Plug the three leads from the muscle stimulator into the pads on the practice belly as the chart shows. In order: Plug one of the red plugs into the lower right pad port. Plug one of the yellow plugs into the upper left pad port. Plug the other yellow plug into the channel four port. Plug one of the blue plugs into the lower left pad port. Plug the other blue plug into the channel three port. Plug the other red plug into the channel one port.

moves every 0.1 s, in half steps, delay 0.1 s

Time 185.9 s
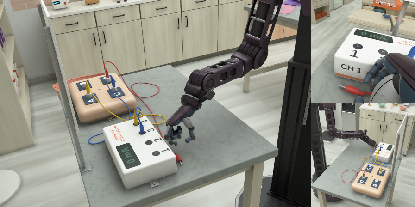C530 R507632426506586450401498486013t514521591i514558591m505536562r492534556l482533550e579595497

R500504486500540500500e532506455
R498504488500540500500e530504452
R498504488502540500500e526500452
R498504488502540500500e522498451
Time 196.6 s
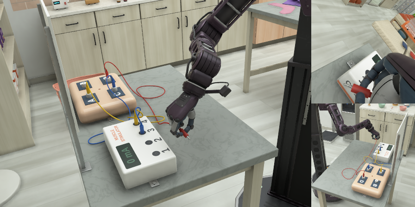C530 R507617420493600506422498438002t515527590i515546592m505538553r492535547l482535543e536574499

R482486487522476526500
R482488489522476528500
R482490489522476528500
R482490489519476530500
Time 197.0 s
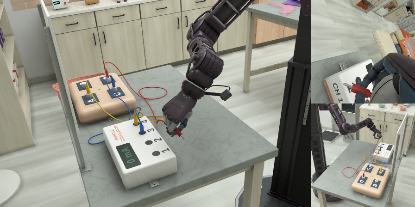C530 R502615418474595519433496426002t515527590i515546592m505538553r492535547l482535543e533572494

R482490489520476528500
R482490489519476530500
R482490489520478528500
R482490489520478528500
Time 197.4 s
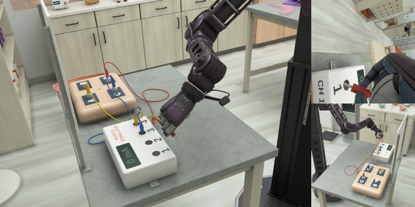C530 R497613416453585525447496415002t515527590i515546592m505538553r492535547l482535543e532571492

R481490491520476528500
R483494491519476530500e488488496
R483500493517476531500
R483504493513476533500
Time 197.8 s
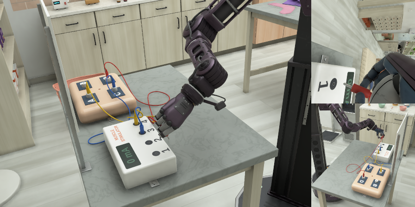C530 R493611414434570527461499408002t515527590i515546592m505538553r492535547l482535543e530569490

R483508493511476532500
R487510494509478532500
R487510494507478530500
R490510496506482523500
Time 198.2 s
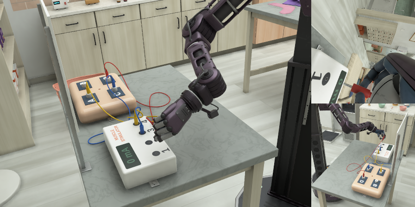C530 R488612413417552520476499403002t515527590i515546592m505538553r492535547l482535543e531569491

R492506499505486517500
R496502497502492511500
hold
R502500498
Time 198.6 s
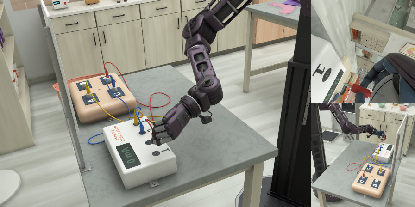C530 R486613412411543514485500401002t515527590i515546592m505538553r492535547l482535543e531570492

hold
Rt500507497i502492495r500501500
hold
hold
